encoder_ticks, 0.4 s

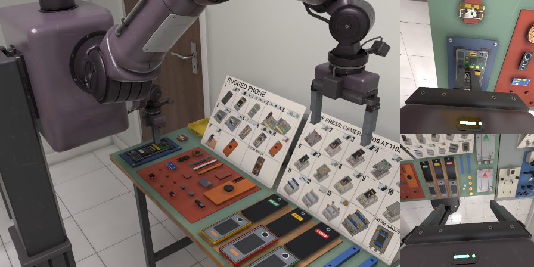R joints -11 133 3 102 -68 38 115, 426 -446 453, 0 0 -100, 0 -100 0, 110. L joints 10 7 30 72 -13 -85 -17, 455 439 42, -1 -1 -100, 0 -100 1, 11. Torso joints 855. Base. Camera -194 -896 838, 48 74 -47, 82 -57 -6
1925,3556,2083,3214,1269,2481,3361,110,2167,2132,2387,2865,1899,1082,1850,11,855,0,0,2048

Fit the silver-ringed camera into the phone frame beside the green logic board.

1926,3556,2083,3215,1268,2481,3361,110,2198,2160,2392,2807,1898,1103,1839,0,855,0,0,2048
